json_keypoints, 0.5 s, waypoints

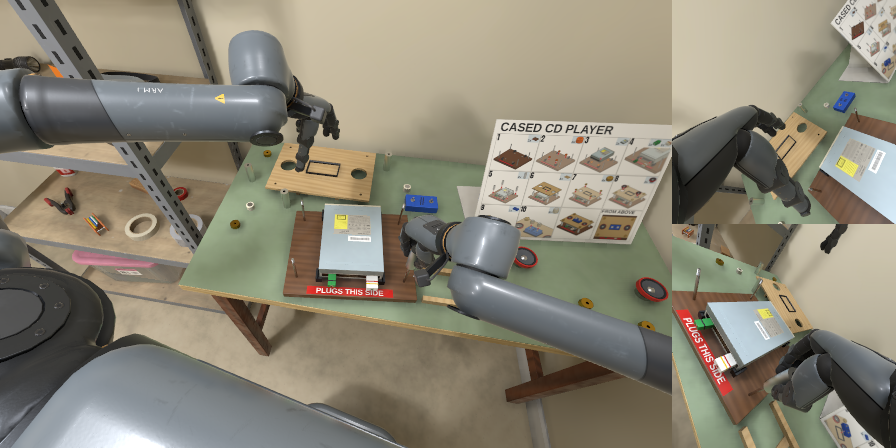R 476 -20 957, 5 -4 -100, 76 65 1, 12, tips 17 30 123, 25 61 124, 6 56 124, -14 43 56. L 561 224 1105, -1 1 -100, -99 15 1, 96, tips 17 13 122, 29 -106 123, 6 -107 125, -13 -40 67. Base. Camera 120 25 1494, 56 20 -80, 34 -94 0
{"right": {"points": [469.4, -14.7, 1076.8, 463.7, -30.4, 956.9, 487.8, -9.7, 957.3], "thumb": [17.1, 30.2, 123.0], "index": [24.8, 61.0, 124.3], "middle": [5.6, 55.9, 124.4], "ring": [-13.6, 43.1, 56.3]}, "left": {"points": [562.3, 223.5, 1224.5, 503.8, 233.3, 1105.1, 618.4, 215.5, 1103.9], "thumb": [16.7, 13.1, 121.8], "index": [29.1, -105.9, 123.3], "middle": [5.6, -107.2, 124.7], "ring": [-13.1, -40.2, 67.2]}, "base": [0.0, 0.0, 0.000]}

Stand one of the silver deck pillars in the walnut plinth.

{"right": {"points": [469.7, -16.2, 1026.1, 467.5, -26.9, 906.1, 482.7, -13.8, 906.4], "thumb": [17.4, 46.1, 117.9], "index": [23.8, 52.3, 121.3], "middle": [5.6, 46.1, 119.5], "ring": [-13.4, 42.2, 56.3]}, "left": {"points": [562.0, 223.5, 1224.8, 503.5, 233.3, 1105.4, 618.1, 215.4, 1104.2], "thumb": [16.5, 12.7, 122.2], "index": [29.1, -105.3, 124.1], "middle": [5.6, -107.5, 124.7], "ring": [-13.0, -40.2, 67.1]}, "base": [0.1, 0.0, 0.001]}
